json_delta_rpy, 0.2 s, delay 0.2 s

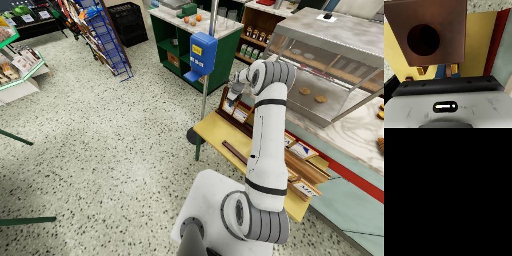R 682 214 125, 1 0 -100, 94 -34 1, 12. Base. Camera -15 181 812, 48 24 -84, 45 -89 0

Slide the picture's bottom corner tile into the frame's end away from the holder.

{"arm": {"position": {"x": -0.1, "y": 0.0, "z": -0.5}, "rotation": {"roll": 0.2, "pitch": -0.1, "yaw": 0.0}, "grip": 0.29}}
